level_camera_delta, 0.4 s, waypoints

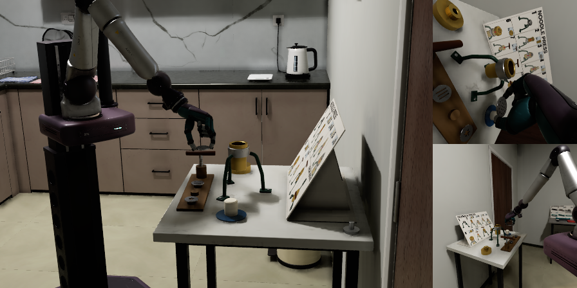R -54 465 1601, 11 87 -49, 98 -1 20, 24, tips 15 19 124, 15 72 125, 6 43 69, -10 41 61, -22 40 55. Base. Camera 630, -1 28 96, 100 3 0

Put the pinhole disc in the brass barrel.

R584461530500493499485t500505499i500495499m500500500r500500500l500500500
